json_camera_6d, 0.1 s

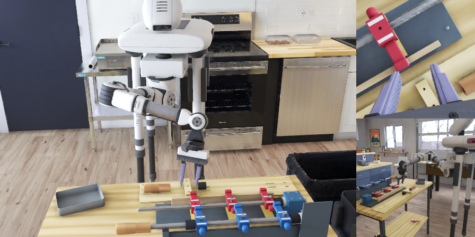R 40 230 1390, -15 99 7, -97 -16 19, 44. Base. Camera 1670, -2 -92 -39
{"arm": {"position": [0.040, 0.230, 1.390], "rotation": [-0.194, 0.035, -0.980, -0.969, -0.161, 0.186], "gripper": 0.044}, "base": [0.000, 0.000, 0.000]}

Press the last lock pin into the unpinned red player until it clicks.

{"arm": {"position": [0.032, 0.219, 1.425], "rotation": [-0.306, -0.169, -0.937, -0.914, -0.224, 0.339], "gripper": 0.044}, "base": [0.000, 0.000, 0.001]}
